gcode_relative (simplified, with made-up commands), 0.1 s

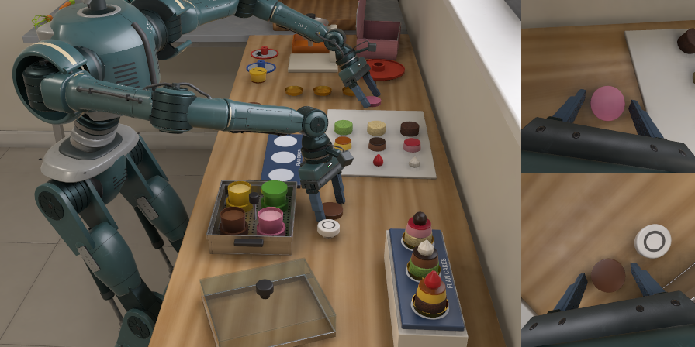R 626 -35 17, 25 -4 -97, -18 -98 -1, 78. L 534 576 16, 59 -4 -81, -6 -100 0, 78. Base. Camera 1038 -1208 838, -38 77 -51, 90 43 -4

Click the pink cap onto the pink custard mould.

T2 G91 G1 X0.0 Y-0.4 Z-0.1
